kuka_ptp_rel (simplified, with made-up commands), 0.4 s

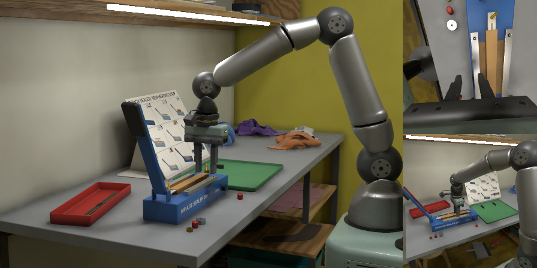R joints -12 15 10 107 -3 58 -67, 470 157 115, 0 -1 -100, 100 0 0, 33. Torso joints 388. Camera -116 1472 452, 41 -90 -17, -91 -42 1

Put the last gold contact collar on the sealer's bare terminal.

PTP_REL {A1 -10.68, A2 3.84, A3 0.09, A4 -1.51, A5 -0.86, A6 -2.22, A7 11.17}
